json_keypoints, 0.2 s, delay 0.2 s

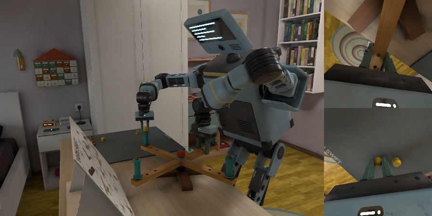R 404 -402 28, -1 -1 -100, 89 -46 -1, 21. L 382 88 58, -1 1 -100, 19 -98 -1, 32. Base. Camera 1079 838 482, -53 -82 -22, -84 55 -3
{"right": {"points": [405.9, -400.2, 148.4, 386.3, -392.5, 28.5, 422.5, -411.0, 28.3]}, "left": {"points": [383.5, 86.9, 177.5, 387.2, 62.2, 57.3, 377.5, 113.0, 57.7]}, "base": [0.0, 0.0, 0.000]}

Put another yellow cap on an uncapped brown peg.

{"right": {"points": [435.1, -348.9, 177.6, 419.9, -343.4, 57.7, 447.3, -357.4, 57.6]}, "left": {"points": [383.3, 126.8, 177.6, 380.3, 106.3, 57.5, 384.3, 148.9, 57.8]}}
